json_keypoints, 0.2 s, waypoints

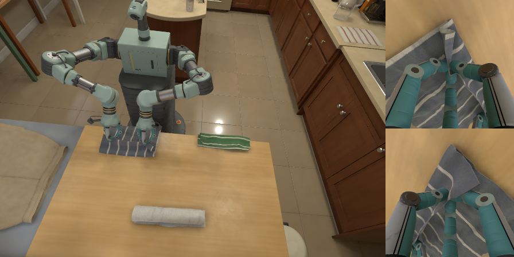R 564 -87 906, 49 0 -87, -87 -1 -49, 0, tips 0 -10 144, 5 4 143, -6 5 143. L 564 90 906, 50 0 -87, 87 -1 50, 1, tips 0 9 144, 7 -4 144, -8 -2 144. Base. Camera 1109 313 1848, -58 1 -82, -8 99 7
{"right": {"points": [505.0, -87.2, 1010.4, 573.0, -87.1, 911.0, 555.6, -87.3, 901.1], "thumb": [0.0, -9.7, 143.7], "index": [5.1, 4.2, 142.8], "middle": [-5.8, 4.8, 142.6]}, "left": {"points": [504.4, 90.3, 1010.3, 572.9, 90.0, 911.3, 554.8, 90.1, 901.0], "thumb": [0.0, 8.8, 143.5], "index": [6.7, -4.0, 143.7], "middle": [-8.3, -2.1, 144.3]}, "base": [0.0, 0.0, 0.000]}

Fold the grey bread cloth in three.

{"right": {"points": [491.1, -88.5, 993.2, 568.6, -88.5, 900.0, 539.0, -88.3, 881.9], "thumb": [0.0, 8.3, 132.2], "index": [-16.7, -8.9, 124.7], "middle": [16.3, -8.8, 124.4]}, "left": {"points": [490.7, 90.9, 994.6, 568.9, 90.9, 901.7, 536.9, 90.8, 882.2], "thumb": [0.0, -8.7, 132.2], "index": [-17.4, 10.1, 124.2], "middle": [18.5, 10.8, 122.9]}}
